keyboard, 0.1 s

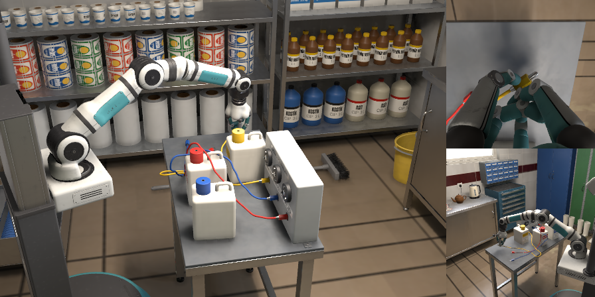R 52 1005 1928, -4 98 22, 72 18 -67, 12, tips 0 -13 145, -16 4 116, 7 12 151, -8 13 151, 21 8 90. Base. Camera 1071, 0 49 87, 100 1 0

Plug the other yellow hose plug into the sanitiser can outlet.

> a1 r12 s10 i2 e4 j2 x12
